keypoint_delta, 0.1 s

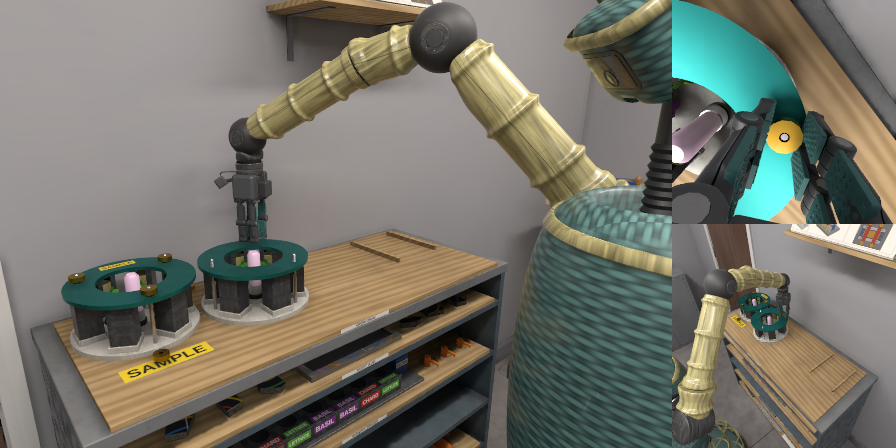R -204 338 1088, 0 100 0, 31 0 95, 27. Base. Camera 1362, 0 28 96, 100 0 0

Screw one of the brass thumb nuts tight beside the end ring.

R499502500497500489504500510 B500500500
